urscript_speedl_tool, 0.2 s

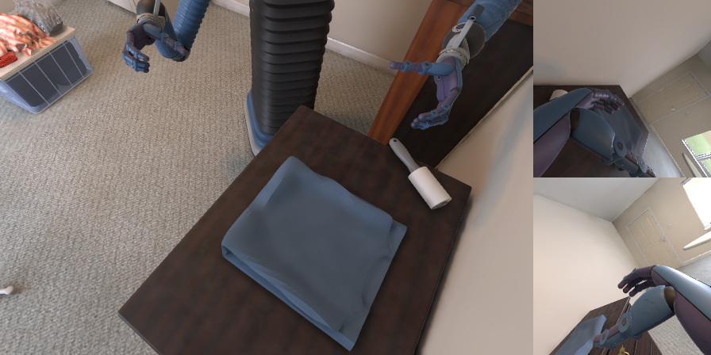R -254 435 623, 69 11 -72, -68 -23 -69, 91, tips 15 -13 143, 23 93 142, 6 94 142, -10 94 137. L 307 409 469, -95 1 -30, -29 -24 93, 116, tips 15 27 139, 23 -111 142, 6 -111 142, -11 -111 137. Camera 1007, 1 85 52, 100 -1 0

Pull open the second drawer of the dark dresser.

speedl(in_tool([-0.213, -0.018, 0.104, 0.18, 0.00, -0.61]), a=5) # right
rq_move(100) # right
set_thumb([0.000, 0.044, 0.004]) # right
set_index([0.000, -0.035, 0.000]) # right
set_middle([0.000, -0.035, 0.000]) # right
set_ring([0.000, -0.036, 0.000]) # right
speedl(in_tool([0.000, 0.000, 0.000, 0.00, 0.00, 0.00]), a=5) # left
rq_move(0) # left
set_thumb([0.000, 0.000, 0.000]) # left
set_index([0.000, 0.000, 0.000]) # left
set_middle([0.000, 0.000, 0.000]) # left
set_ring([0.000, 0.000, 0.000]) # left
